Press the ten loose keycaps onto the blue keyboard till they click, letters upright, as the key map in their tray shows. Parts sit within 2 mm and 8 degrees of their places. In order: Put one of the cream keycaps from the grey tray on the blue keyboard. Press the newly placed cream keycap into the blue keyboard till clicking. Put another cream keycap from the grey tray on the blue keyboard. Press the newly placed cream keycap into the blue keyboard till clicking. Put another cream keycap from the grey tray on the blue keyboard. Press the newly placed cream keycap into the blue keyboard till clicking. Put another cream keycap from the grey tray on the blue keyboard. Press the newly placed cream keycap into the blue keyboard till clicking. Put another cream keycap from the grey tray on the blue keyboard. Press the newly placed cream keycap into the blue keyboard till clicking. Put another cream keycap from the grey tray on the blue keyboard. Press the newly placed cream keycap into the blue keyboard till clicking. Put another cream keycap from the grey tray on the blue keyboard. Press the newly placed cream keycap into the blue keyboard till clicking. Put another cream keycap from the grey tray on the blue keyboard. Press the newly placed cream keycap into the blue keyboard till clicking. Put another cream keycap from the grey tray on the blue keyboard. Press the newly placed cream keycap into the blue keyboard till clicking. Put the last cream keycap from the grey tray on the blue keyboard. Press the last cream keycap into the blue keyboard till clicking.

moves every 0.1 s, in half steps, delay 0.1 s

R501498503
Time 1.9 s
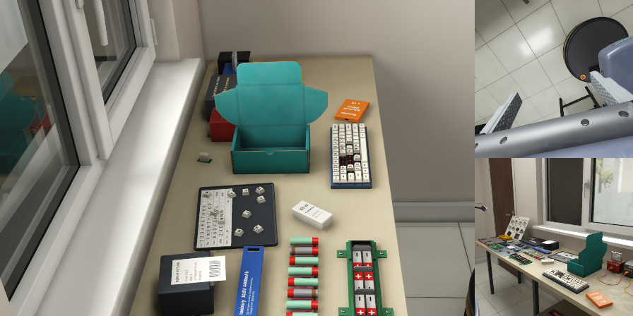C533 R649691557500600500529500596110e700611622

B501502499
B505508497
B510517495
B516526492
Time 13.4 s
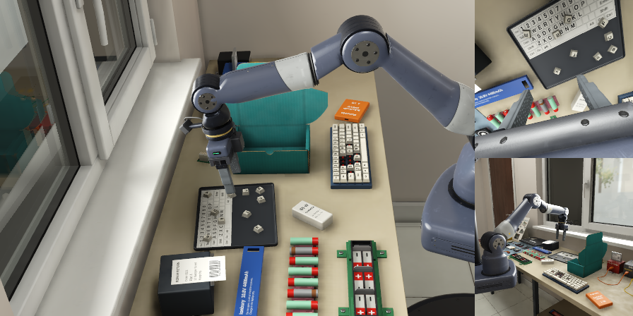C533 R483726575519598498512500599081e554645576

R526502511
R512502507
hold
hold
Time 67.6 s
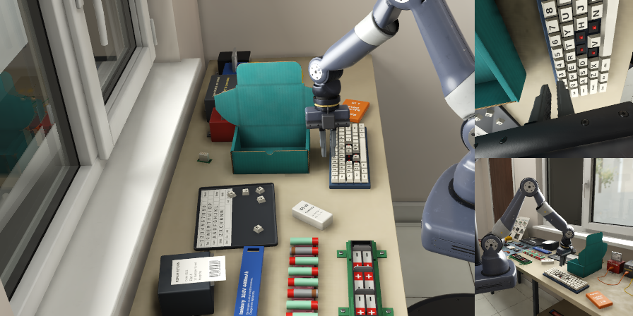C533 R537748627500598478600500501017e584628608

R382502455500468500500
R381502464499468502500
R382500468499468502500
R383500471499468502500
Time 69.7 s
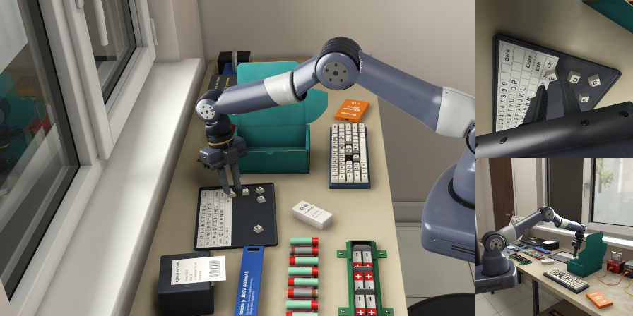C533 R476757608512598482582500558023e544667598

hold
R501506503
R501514503
R501516503
R502514501497500501500
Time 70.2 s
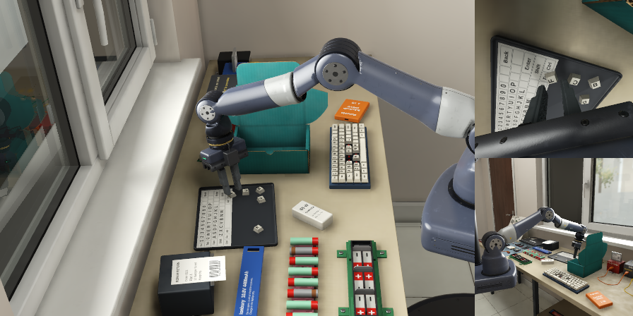C533 R476759608512598482582500558023e544668598

R502510501
hold
hold
R502498501502500501489
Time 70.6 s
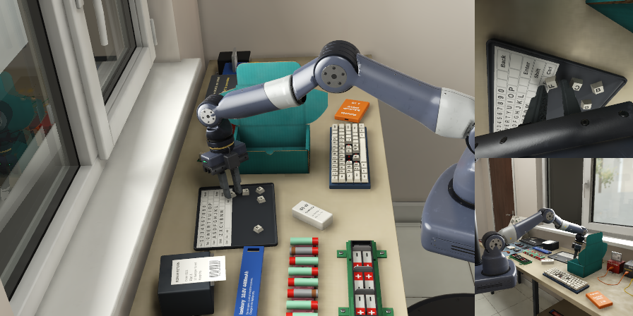C533 R476761608512597481582501558023e543669598

hold
hold
hold
hold
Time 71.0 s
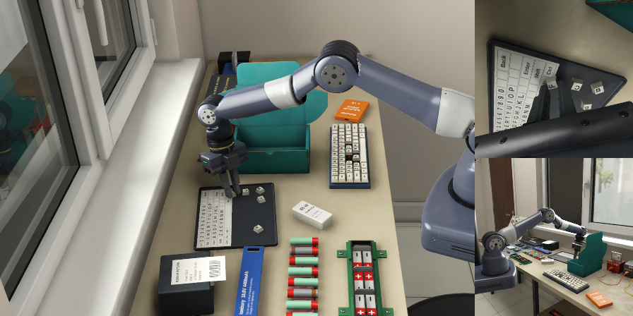C533 R476761608512598482582501558015e543669598

hold
R503486499
R507470498
R528452506500502500500
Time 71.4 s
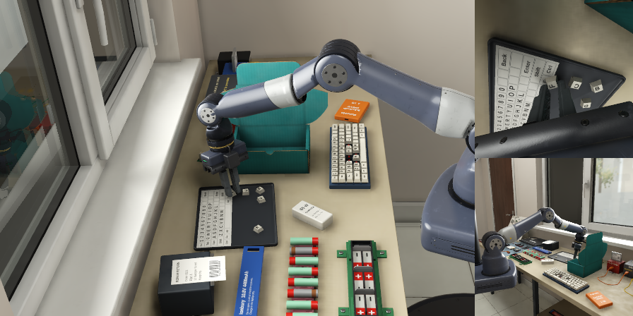C533 R476759608512598482582501558015e544668598

R555446513500506500500
R577454521500514500500
R595470526498520499500
R602484528498524499500
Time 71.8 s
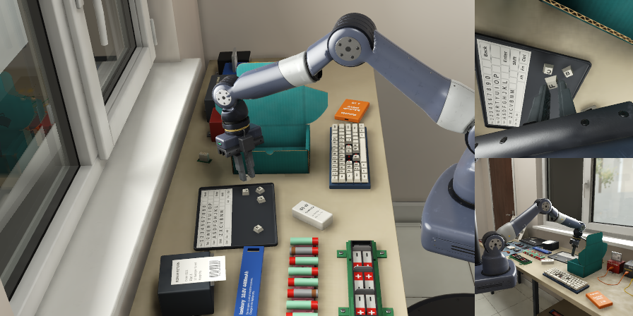C533 R488749611510598481586501551015e551654599

R604492529500526500500
R607496528500528500500
R605498527500528500500
R606498530500528500500
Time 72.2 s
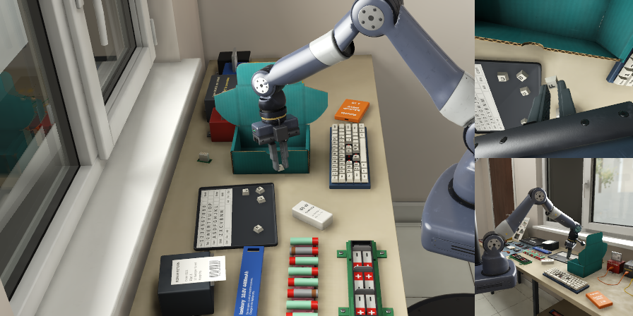C533 R513748618505598479595501531015e568636603

R606498532501528498500
R605498534499528497500
R602498535498528499500
R599502538500530500500
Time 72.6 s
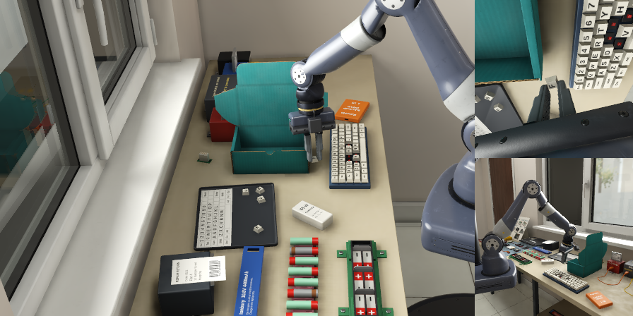C533 R533748625502597478599501512015e578630605

R591506537501530498500
R576512532501524498500
R555518524500518500500
R533520516500512500500
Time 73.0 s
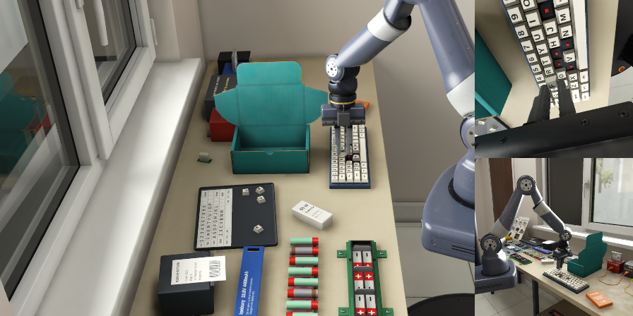C533 R551750632497597478600501493015e589626609

R516516508
R505508504
hold
R500500500
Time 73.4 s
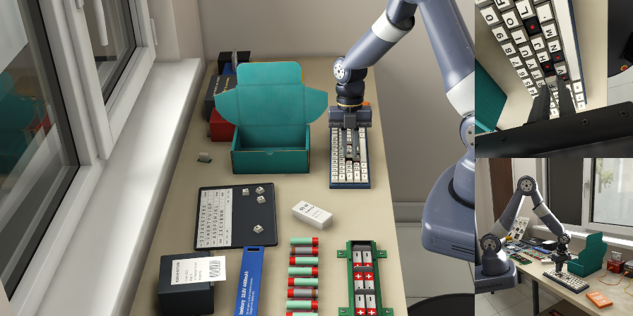C533 R554753634496597478599501489015e590626612

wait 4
R499500497
hold
hold
R502498501
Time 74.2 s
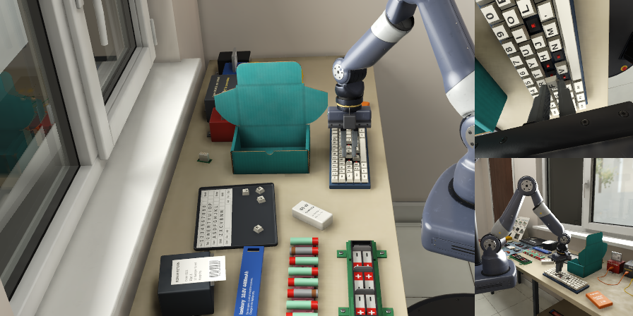C533 R554753634497597478599501489015e589627612

hold
R502502501
R502508501503502499500
R502512501
R500510500
R500508500
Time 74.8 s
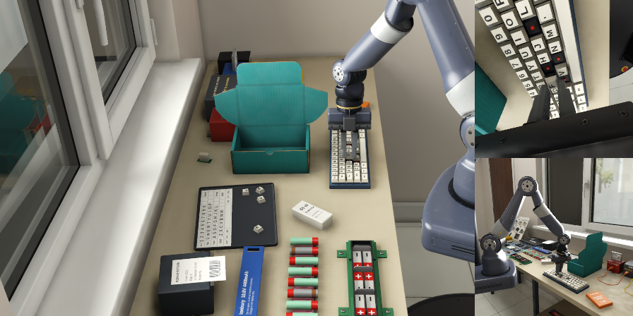C533 R554755634497598479599500488015e588627613

hold
R503500499500500500505
hold
R502500501
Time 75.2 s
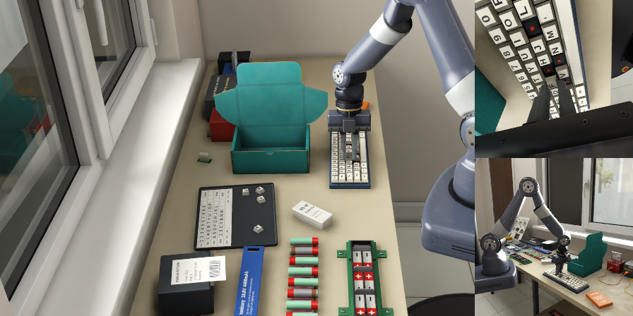C533 R554756634497598479599500488019e588628613

hold
R500498500
R501494498
R501494498
hold
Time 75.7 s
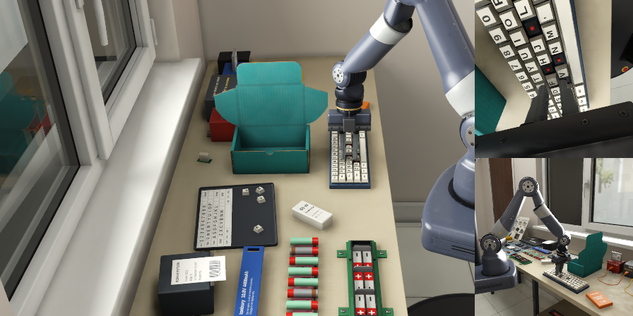C533 R554755634497598479599500488020e588628613

hold
R502498501500500500481
hold
hold
hold
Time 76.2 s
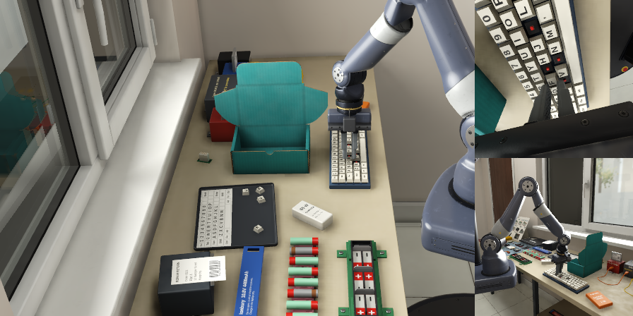C533 R554755634497598479599500488008e589627613

R500500500
R501506498
R501510498
R500510500
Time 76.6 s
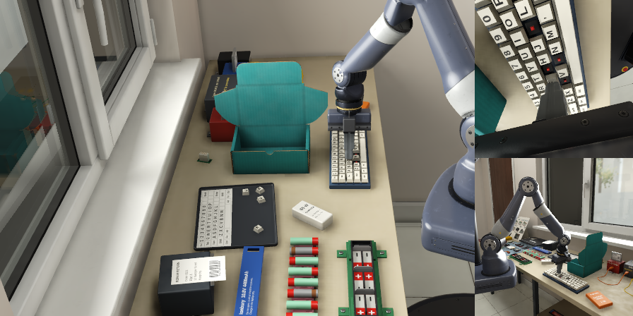C533 R554755634497598479599500488000e588628613

R500514500
R502518501
R503522499
hold
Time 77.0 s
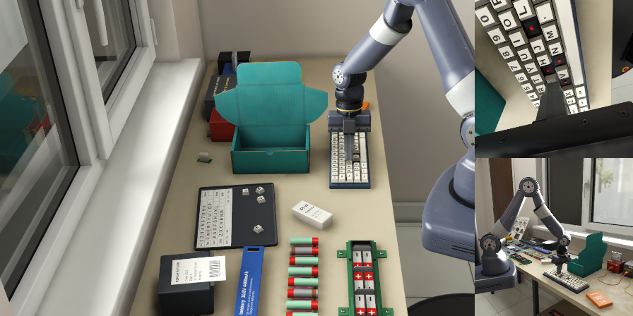C533 R554756634497598479599501488000e588628614

hold
R502508501
R499494497
R479472488500496500500
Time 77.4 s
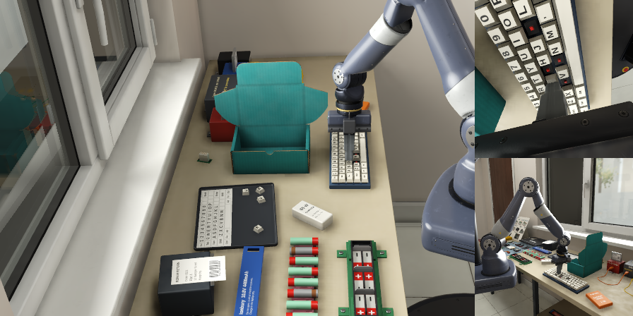C533 R554756634497598479599500488000e588628613

R456452474500492500523
R431460460500486500500
R417482453500482500500
R408494448500478500500
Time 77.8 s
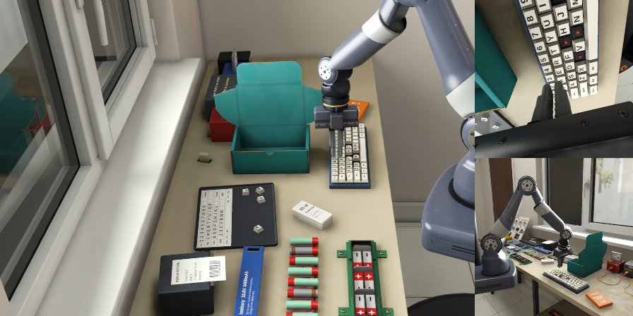C533 R543749627499598479600500496011e587626607

R408498448499476502500
R409500446499476502500
R406500447500478500500
R408500448500478500500
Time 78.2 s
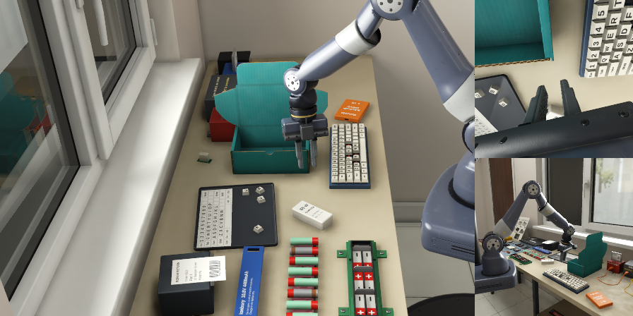C533 R520748614503598479599500515023e572632601

R410502449497476501500
R415508452497476501500
R420516456499478502500
R434526464499482502500
